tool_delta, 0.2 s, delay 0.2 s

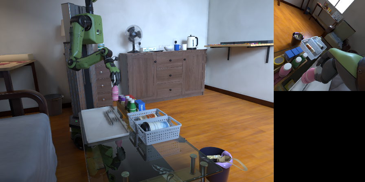R -160 239 1216, -10 99 -3, 58 3 -81, 23, tips 15 28 124, 24 66 125, 7 67 125, -10 43 55. Base. Camera 903, -1 24 97, 100 4 0

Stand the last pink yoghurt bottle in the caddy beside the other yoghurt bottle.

R573461473495502467485t500510497i499496499m500495498r500500500 B500500500
